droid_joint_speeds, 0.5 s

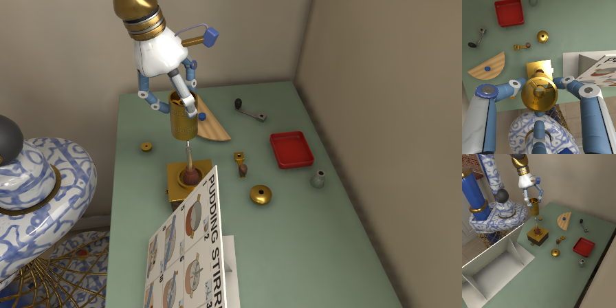R joints 26 -5 -15 100 -2 70 121, 357 -270 296, 20 -18 -96, -94 -33 -13, 49, tips 0 -32 146, 29 17 146, -28 17 146. Torso joints 489. Base. Camera 83 -666 699, 48 45 -75, 72 -69 4

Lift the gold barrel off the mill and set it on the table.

[-0.25, -0.07, 0.33, 0.14, -0.05, -0.06, 0.32, 0.76, 0.000, 0.000, 0.000, 0.000, 0.000, 0.000, 0.000, 0.000, 0.000, 0.000, 0.000, 0.000, 0.000]
